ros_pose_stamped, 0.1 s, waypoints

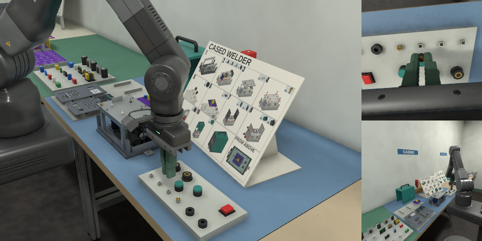R 306 -372 880, 0 0 -100, 0 100 0, 8. Base. Camera -54 -946 1339, 51 74 -44, 82 -57 0
pose: {position: {x: 0.3060, y: -0.3718, z: 0.8802}, orientation: {x: -0.002, y: 1.000, z: 0.000, w: 0.002}}
gripper: {position: 0.0077}
base: {forward: 0.0000, left: 0.0000, turn_left: 0.000}

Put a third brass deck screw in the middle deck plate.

pose: {position: {x: 0.3203, y: -0.3236, z: 0.9168}, orientation: {x: -0.006, y: 1.000, z: 0.001, w: -0.001}}
gripper: {position: 0.0000}
base: {forward: -0.0001, left: 0.0000, turn_left: 0.000}
